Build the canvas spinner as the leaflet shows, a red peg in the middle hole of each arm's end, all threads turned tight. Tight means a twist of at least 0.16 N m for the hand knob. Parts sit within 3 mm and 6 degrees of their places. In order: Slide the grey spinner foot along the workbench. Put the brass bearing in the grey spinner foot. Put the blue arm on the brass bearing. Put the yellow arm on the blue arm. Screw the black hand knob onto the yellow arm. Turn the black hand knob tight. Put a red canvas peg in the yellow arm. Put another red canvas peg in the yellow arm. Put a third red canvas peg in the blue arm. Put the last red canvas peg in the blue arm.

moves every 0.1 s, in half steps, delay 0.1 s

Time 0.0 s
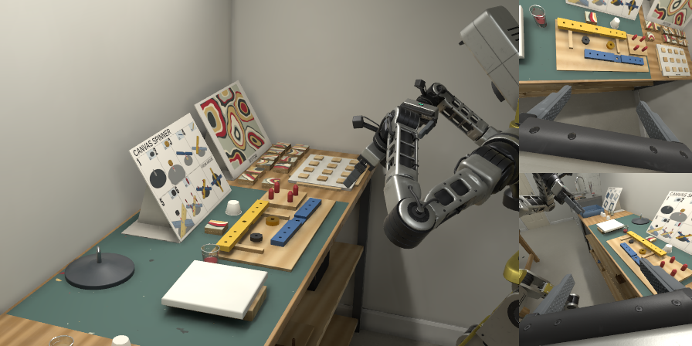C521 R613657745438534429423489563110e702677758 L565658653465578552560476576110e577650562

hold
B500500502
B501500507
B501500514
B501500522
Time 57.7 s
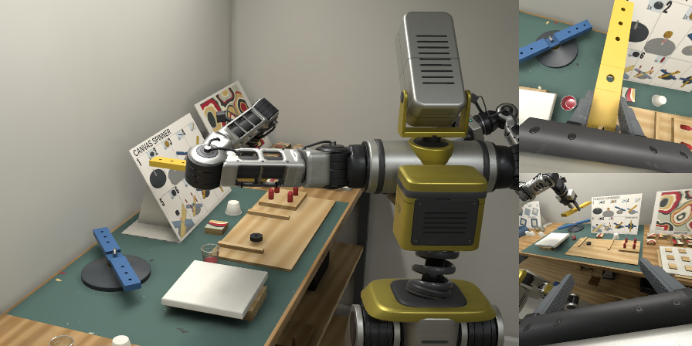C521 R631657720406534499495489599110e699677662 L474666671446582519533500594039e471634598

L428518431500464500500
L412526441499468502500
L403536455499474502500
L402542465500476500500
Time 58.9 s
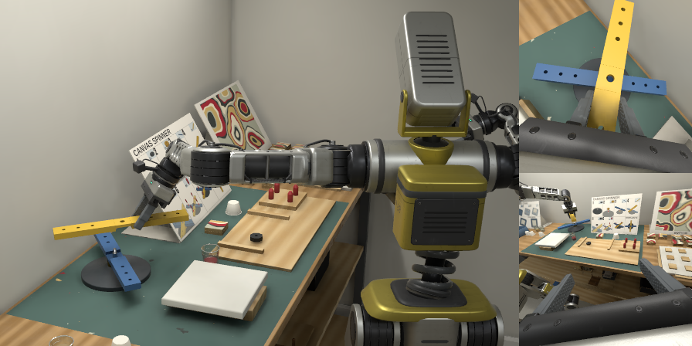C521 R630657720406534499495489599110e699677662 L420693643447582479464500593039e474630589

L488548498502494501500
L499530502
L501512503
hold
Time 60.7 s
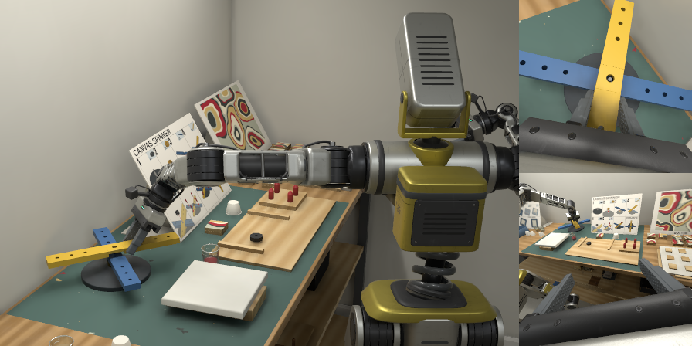C521 R630657720406534499495489599110e699677662 L416708642448582476458500591039e472633596

L501510498e498502506
L501512498e498502506
L500510500e498502506
L500508500e499502504
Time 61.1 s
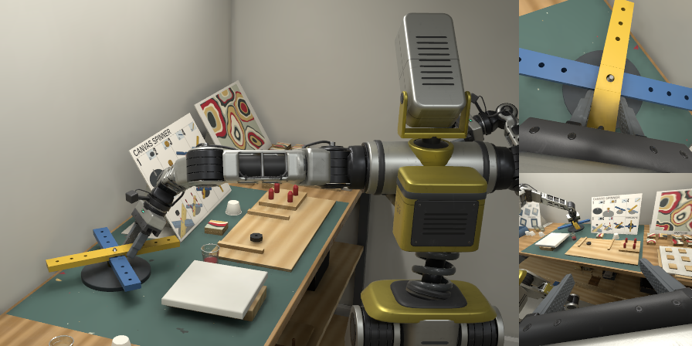C521 R631657720406534499495489599110e699678662 L416711642448582476458500591039e472633597

L500506500e499502504
L500508500e499502504
L500510500e498502506
Le499502504
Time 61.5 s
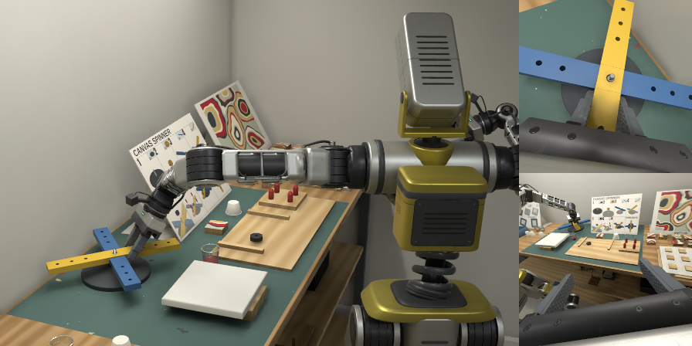C521 R631657720406534499495489599110e699677662 L416713642448582476458500591039e471634597

L502502501
hold
hold
L500502500498500499515
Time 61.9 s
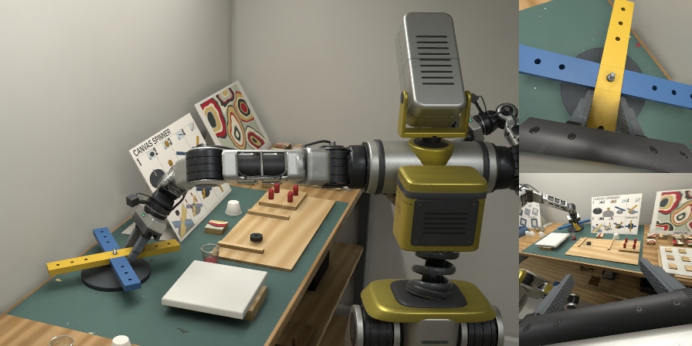C521 R631657720406534499495489599110e699677662 L416713642447582476458499591039e471634598

hold
hold
hold
L500498500
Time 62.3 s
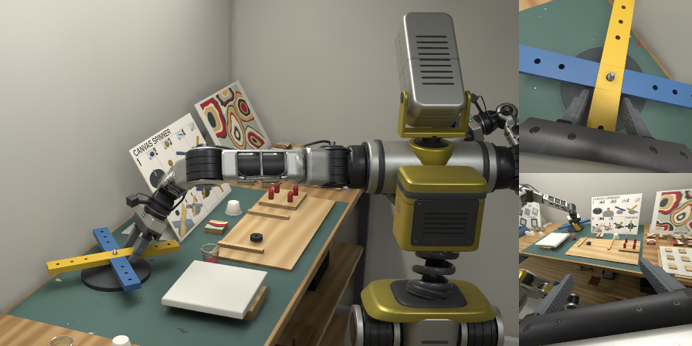C521 R630657720406534499495489599110e699677662 L416713642448582475458500591054e471634598

L500484500
L502466501
L523456512502504494500
L550458527504508489500
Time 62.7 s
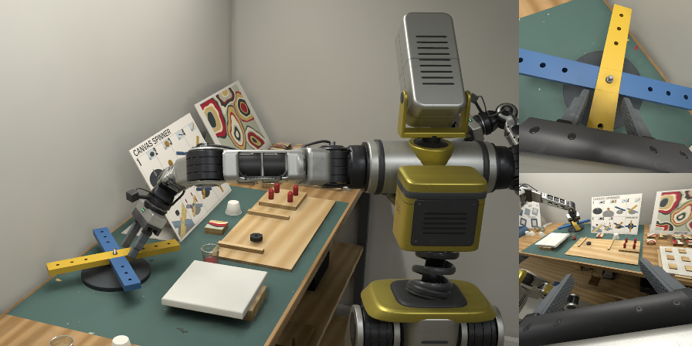C521 R630657720406534499495489599110e699677662 L417709643448582476458500591054e472633597

L576472538503510484500
L592488546504512482500e501504498
L599498550504512480500e497512501
L601502551505512479500
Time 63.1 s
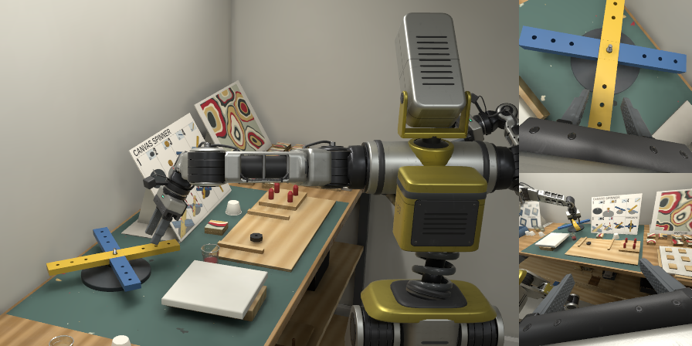C521 R631657720406534499495489599110e699677662 L433704651456588482466502594054e472632594

L600502553505514479500
L601502551503514478500
L601500551505514479500
L601500551505514479500
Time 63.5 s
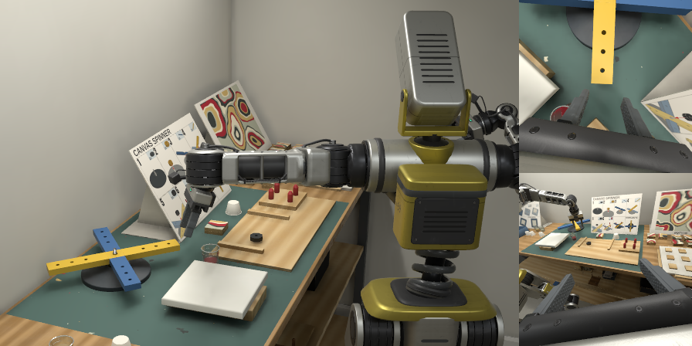C521 R631657720406534499495489599110e699677662 L455704662469594489476503597054e471634597

L600500548505514479500
L601500551505512479500
L601500551505512479500
L601500551505514479500
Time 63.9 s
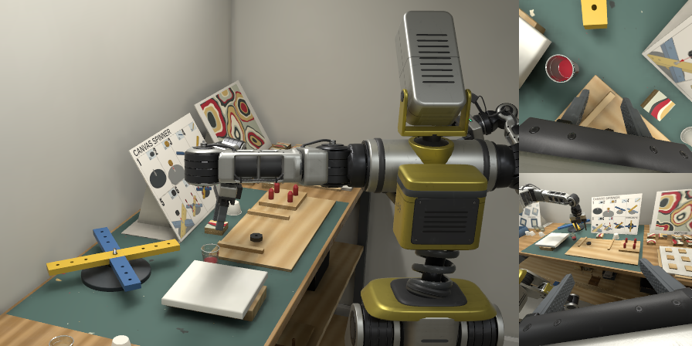C521 R630657720406534499495489599110e699677662 L477704673483598495486502599054e470636605

L598502548505514479500
L595508545504512480500
L573528535503510484500
L545548522501506490500
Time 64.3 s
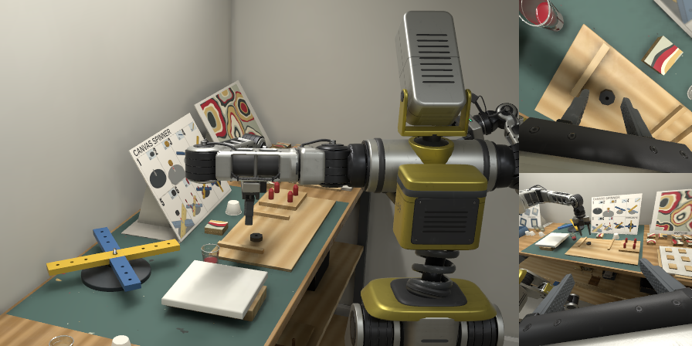C521 R631657720406534499495489599110e699677662 L497705683497600499496500600054e469639617

L518554510
L505546504
L500528500
hold
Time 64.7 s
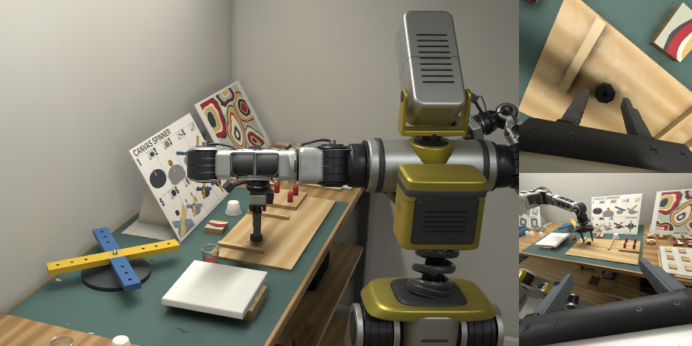C521 R631657720406534499495489599110e699677662 L501715685500600499497501600054e469641623

hold
hold
L498512499
L499522497
L499526497500502500500
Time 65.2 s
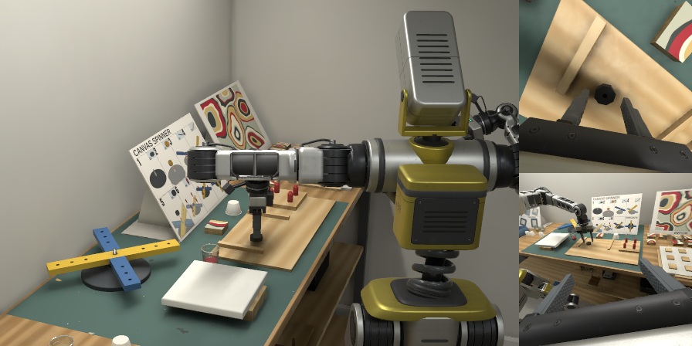C521 R631657720406534499495489599110e699677662 L501717685500600500497500600054e469642623

L498522499
L500514500
hold
hold
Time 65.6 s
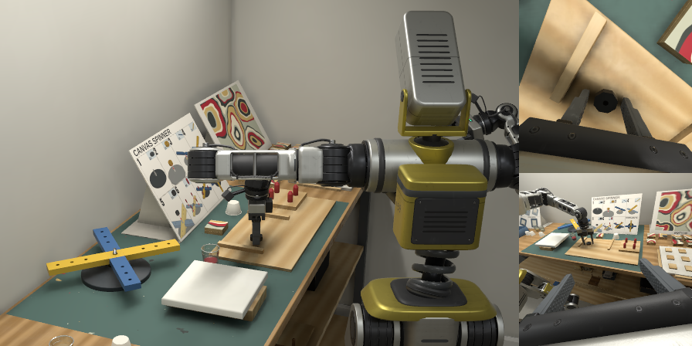C521 R631657720406534499495489599110e699677662 L500721685500600500498500600054e470642624

hold
L500500500500500500460
L500500500500500500460
L500500500500500500460
L500500500500500500490
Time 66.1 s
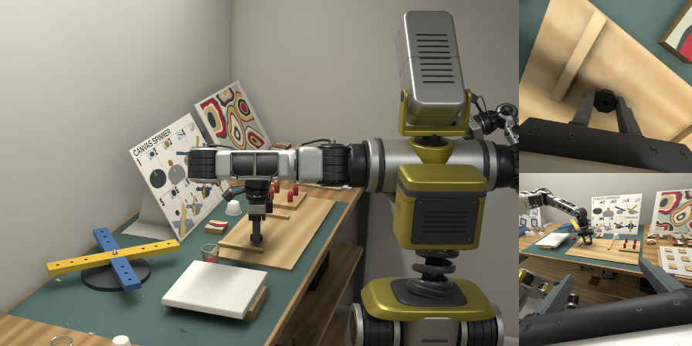C521 R631657720406534499495489599110e699677662 L501721685500600500498500600034e470642624

L498488499500500500490
L498468499500498500490
L480456491500492500500
L448458474500480500500
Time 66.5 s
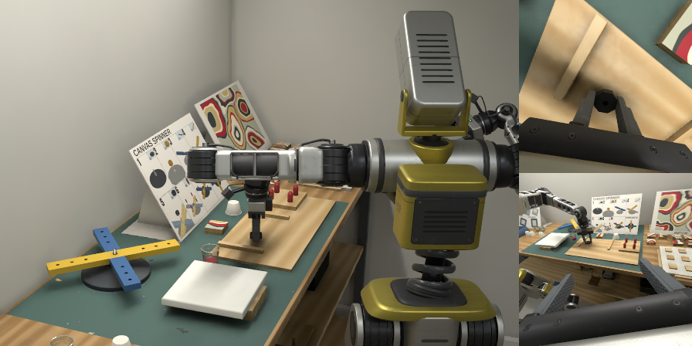C521 R630657720406534499495489599110e699677662 L500718684500600500498500600034e469642623

L419466460501470498500e498480425
L404474453500464500500e500482418
L401480450500462500500e507486424
L400482452500462500500
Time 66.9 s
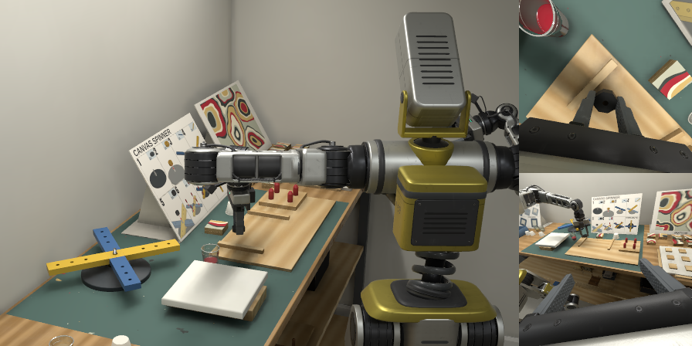C521 R631657720406534499495489599110e699677662 L485711677500600500478500598034e469638609

L399484449500464500500
L399482449499464502500
L399482449499462502500
L400482452500462500500e508500469
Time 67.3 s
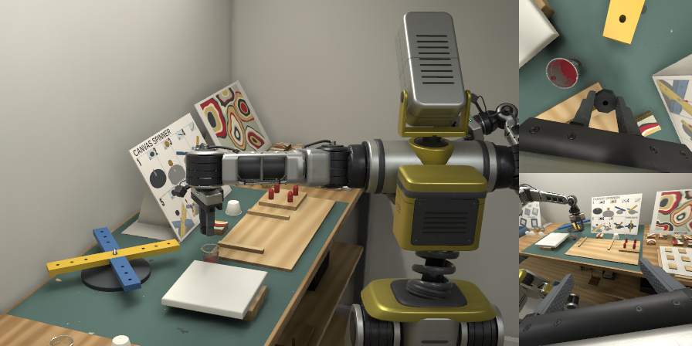C521 R631657720406534499495489599110e699677662 L464707666500600500452500588034e472634596

L400480452500462500500
L400482452499462502500
L400482452497462501500
L398482451499462502500
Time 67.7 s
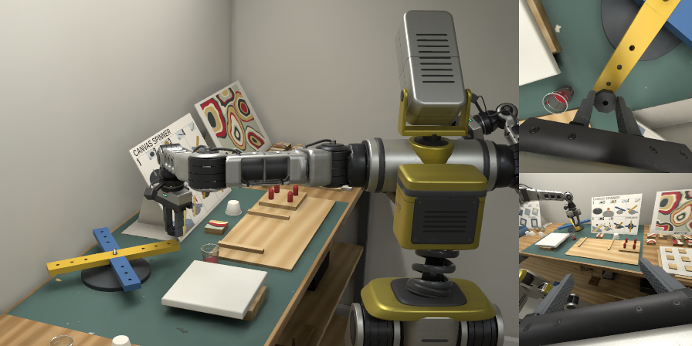C521 R630657720406534499495489599110e699677662 L443703656500600500430500571034e473634592

L399482449500464500500e496508513
L401480450500464500500
L407488456499466502500
L419502460499468502500
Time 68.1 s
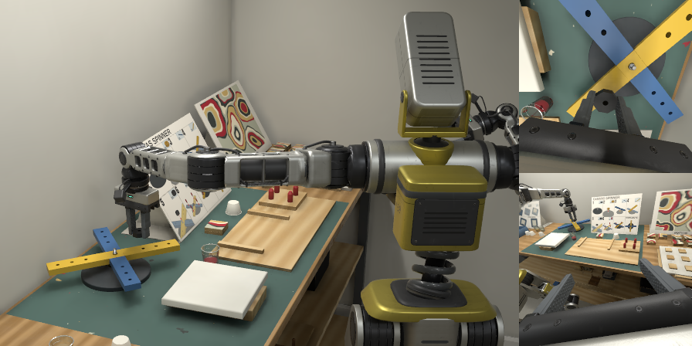C521 R631657720406534499495489599110e699677662 L421699645501600500413501549034e472635595

L442516472499478502500
L472530489499490502500
L492528497
L500516500
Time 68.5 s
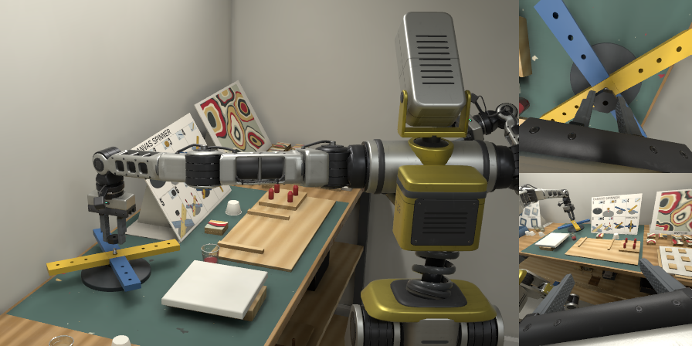C521 R630657720406534499495489599110e699677662 L409702639500600500406500534034e470636602

L500504500
hold
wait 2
L499502502
L499506502
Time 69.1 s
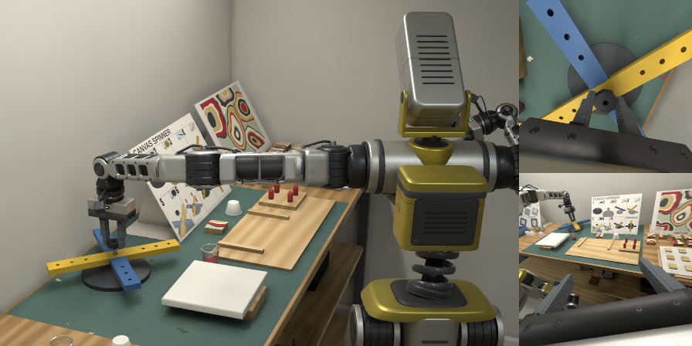C521 R631657720406534499495489599110e699677662 L409704639500600500406500534034e470637602

L500510500
L500510500
L500510500
L500510500
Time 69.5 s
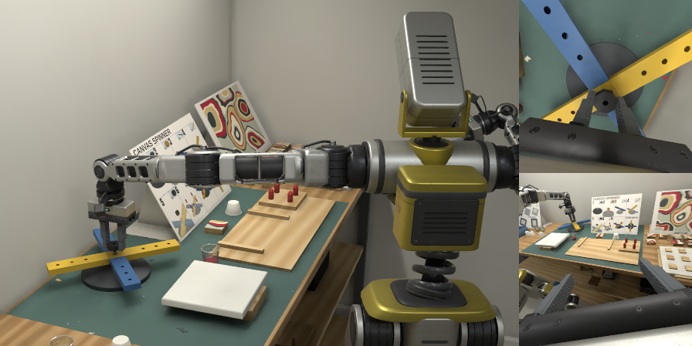C521 R631657720406534499495489599110e699677662 L409705639500600500406500534034e470637603

hold
L500500500
hold
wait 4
L500500500500528500500
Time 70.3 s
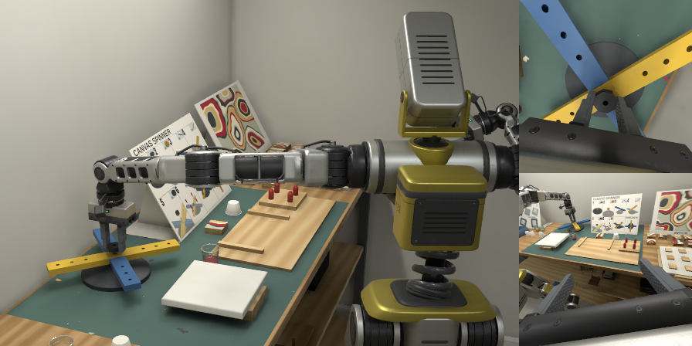C521 R631657720406534499495489599110e699677662 L409706639500600500406500534034e470637603

L500500500500562500500
L500500500500588500500
L500500500500604500500
L500500500500612500500
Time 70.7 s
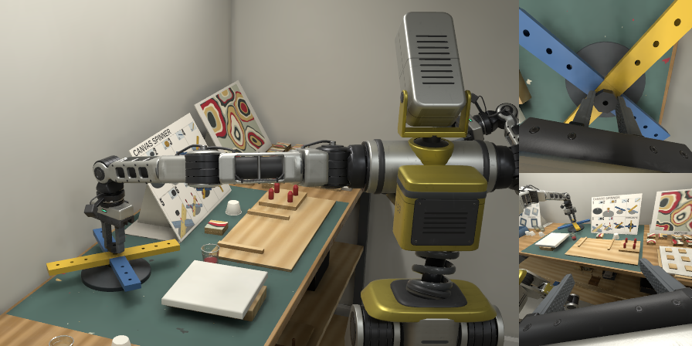C521 R631657720406534499495489599110e699677662 L409706639500600500426500567034e470637604

L500500500500612500500
L500500500500612500500e502506494
L500500500500614500500
L501500498500614500500
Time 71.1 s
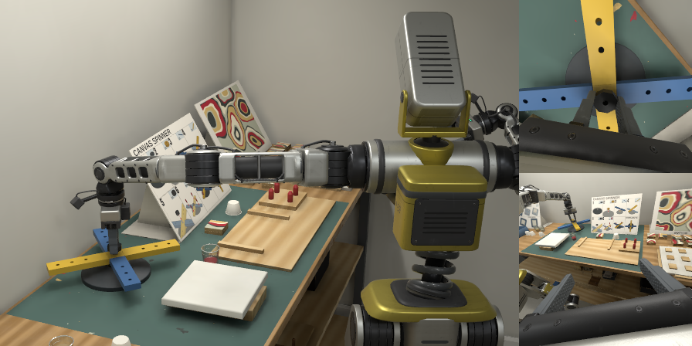C521 R631657720406534499495489599110e699677662 L409706639500600500498500600034e470637603

L501500498500614500500
L501500498500614500500
L501500498500614500500e499506496
L501500498500612500500
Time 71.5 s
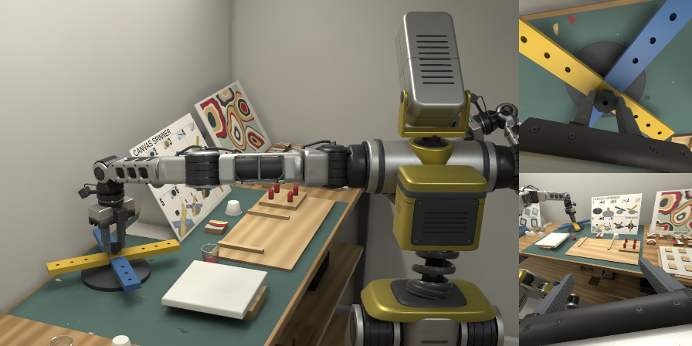C521 R631657720406534499495489599110e699677662 L409706639500600500573500569034e470637603

L501500498500612500500
L501500498500614500500
L501500498500614500500
L501500498500614500500
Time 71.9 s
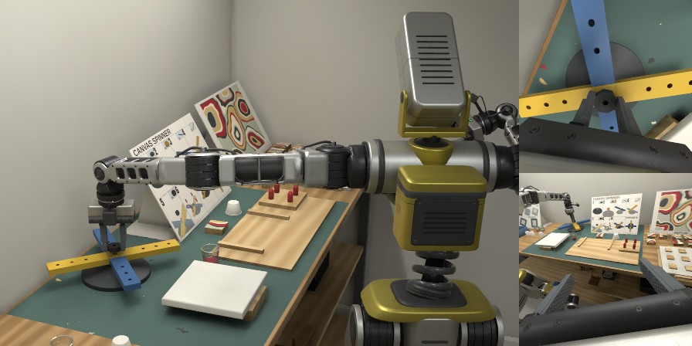C521 R631657720406534499495489599110e699677662 L409707639500600500600500493034e470638603

L501500498500614500500e499506496
L501500498500614500500
L501500498500612500500
L501500498500612500500
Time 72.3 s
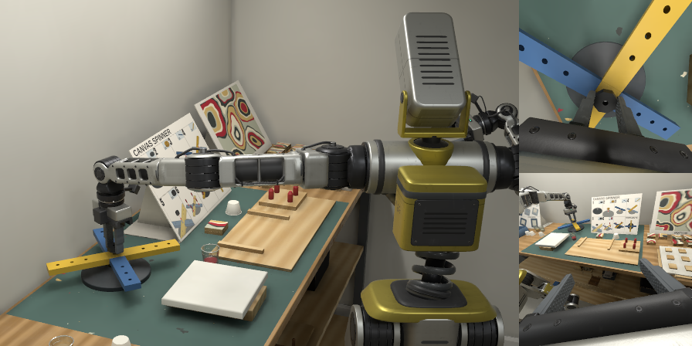C521 R630657720406534499495489599110e699677662 L409707639500600500562500421034e470639603

L500500500500610500500
L500500500500598500500
L500500500500578500500e499506497
L500500500500544500500
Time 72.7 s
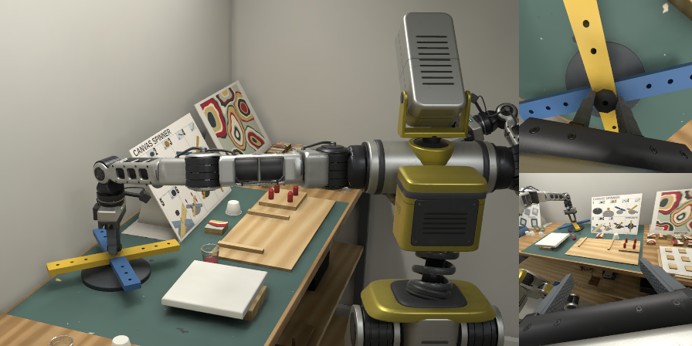C521 R631657720406534499495489599110e699677662 L409707639500600500489500401034e470638603

L500500500500516500500
hold
hold
L500500500500500500513
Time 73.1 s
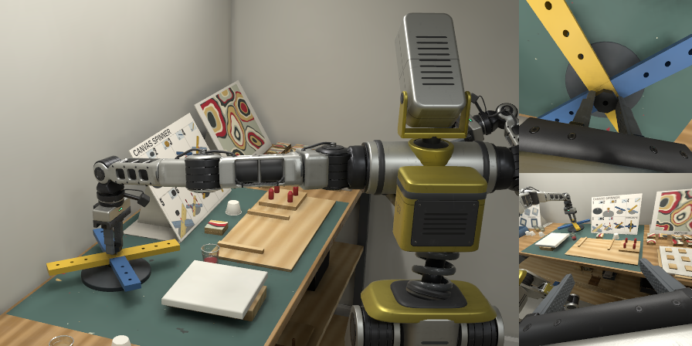C521 R631657720406534499495489599110e699677662 L409707639500600500469500405034e470639603

hold
hold
hold
L500500500500496500500
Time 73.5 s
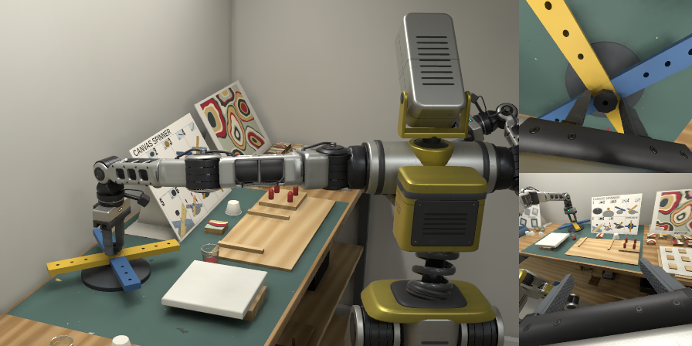C521 R631657720406534499495489599110e699677662 L409707639500600500469500405047e470639603

L500500500500472500500
L500500500500442500500
L500500500500414500500
L500500500500396500500
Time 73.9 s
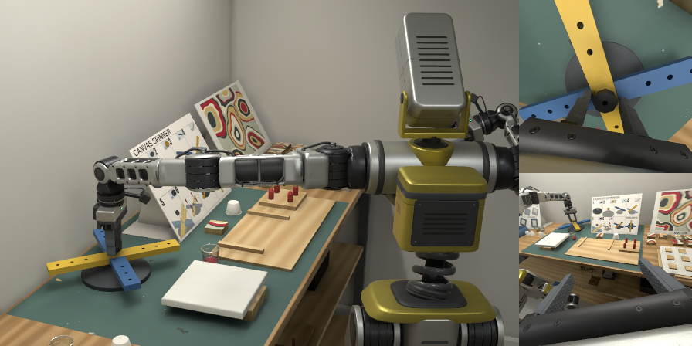C521 R631657720406534499495489599110e699678662 L409707639500600500498500400047e470639603

L500500500500388500500e499502497
L500500500500388500500
L500500500500386500500
L500500500500386500500
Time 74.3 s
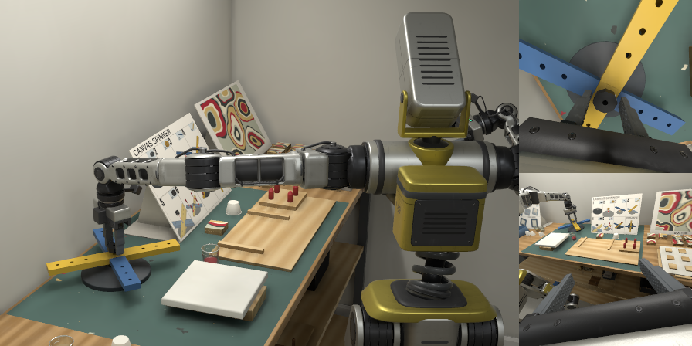C521 R630657720406534499495489599110e699677662 L409707639500600500571500429047e470639603

L500500500500386500500
L500500500500388500500e499502497
L500500500500388500500
L500500500500386500500
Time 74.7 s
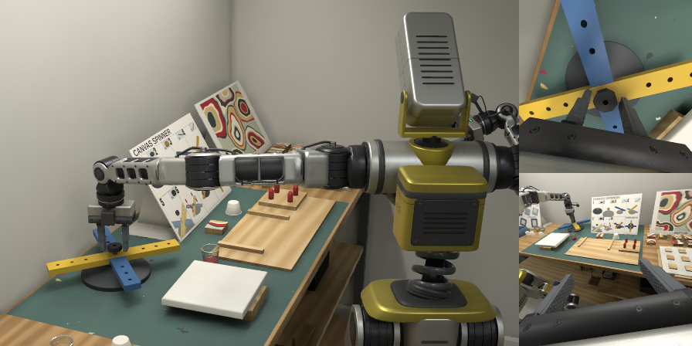C521 R631657720406534499495489599110e699677662 L409707639500600500600500504047e470638603

L500500500499386502500
L499500502499388502500
L500500500500388500500e501500498
L500500500500386500500
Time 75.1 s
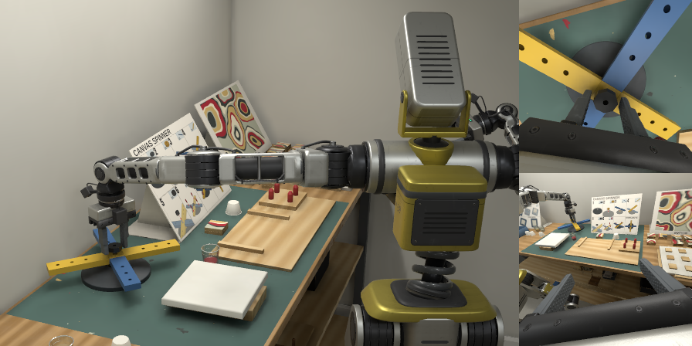C521 R631657720406534499495489599110e699677662 L409707639500600500564500577047e470637603

L500500500500386500500
L500500500500386500500
L500500500500386500500e501502498
L500500500500386500500
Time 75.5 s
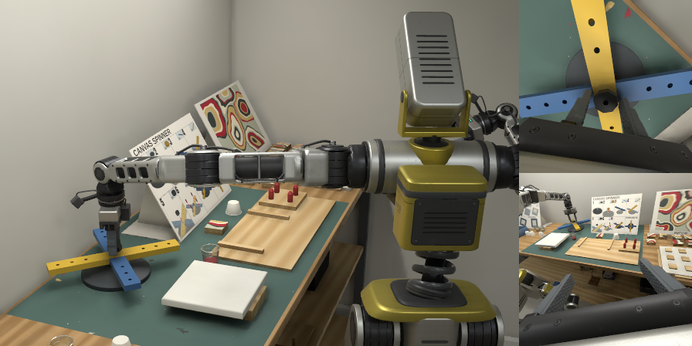C521 R631657720406534499495489599110e699677662 L409707639500600500486500599047e470637604

L500500500500388500500
L500500500500388500500
L500500500500386500500
L500500500500386500500e501502496
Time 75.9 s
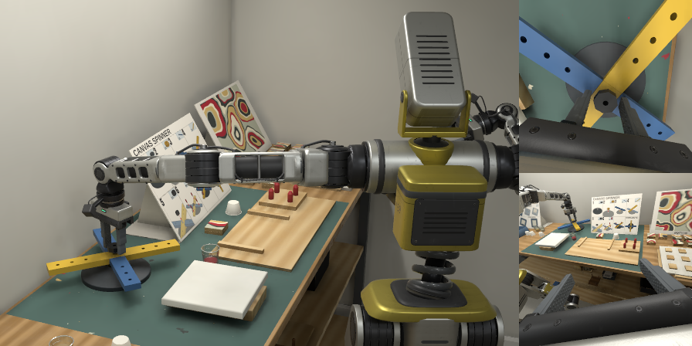C521 R631657720406534499495489599110e699677662 L409707639500600500418500557047e470637604

L500500500500386500500
L500500500500390500500
L500500500500404500500
L501500503500424500500
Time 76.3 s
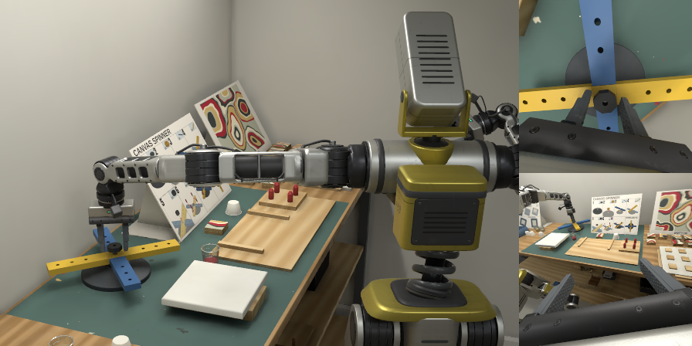C521 R631657720406534499495489599110e699677662 L409707639500600500402500480047e470637604

L500500500500456500500
hold
hold
L500500500500500500460
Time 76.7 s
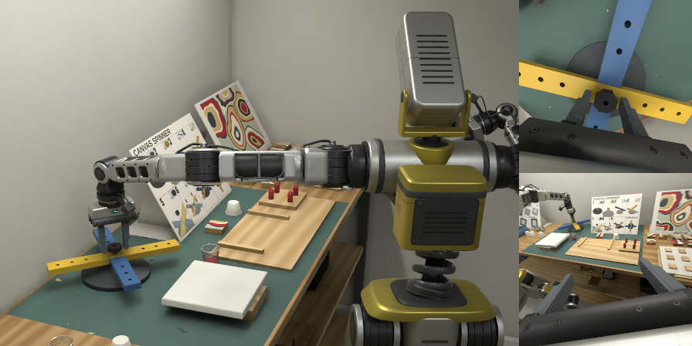C521 R631657720406534499495489599110e699677662 L409707639500600500411500454047e470636604

L500500500500500500460
L500500500500500500466
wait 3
L500500500500530500500
L500500500500562500500
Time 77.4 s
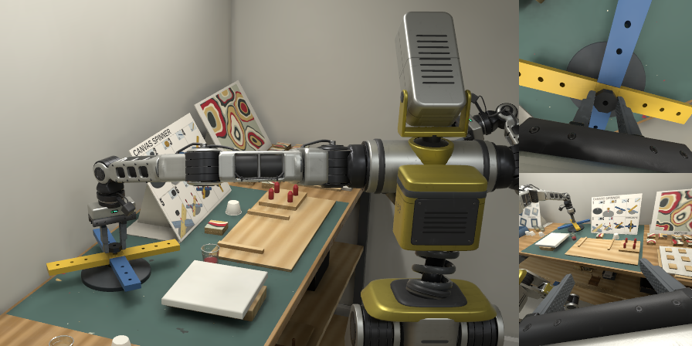C521 R631657720406534499495489599110e699677662 L409707639500600500411500454034e470636604

L500500500500588500500e501504496
L500500500500602500500
L500500500500610500500
L500500500500614500500
